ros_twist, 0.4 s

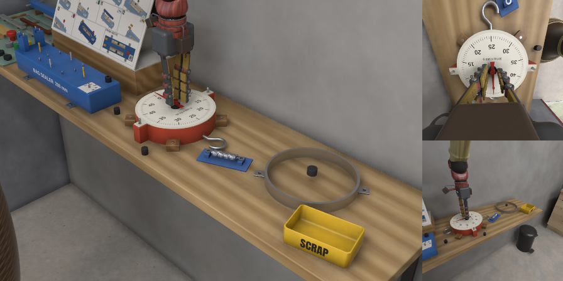R 680 -88 82, -1 0 -100, -98 18 1, 24. Camera -236 -845 723, 68 48 -55, 58 -82 0

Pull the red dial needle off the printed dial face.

twist: {linear: {x: 0.000, y: 0.000, z: 0.000}, angular: {x: 0.00, y: 0.00, z: 0.00}}
gripper: {position: 0.000}
